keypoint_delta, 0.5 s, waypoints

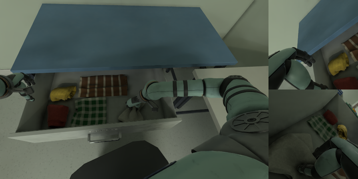R 37 649 251, 3 100 0, -99 3 -11, 8, tips 23 17 105, 18 39 104, 4 36 104. L -346 421 221, 0 100 0, 39 0 -92, 58, tips 12 -4 104, 18 -75 106, 4 -75 105. Base. Head -24 50. Camera 1294, 7 86 50, 100 -8 0

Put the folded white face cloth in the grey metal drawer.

R501509500486501499503500501t493528492i498489494m500499499 L500500498498501508502499500t500500500i500500500m499499500 B500500500
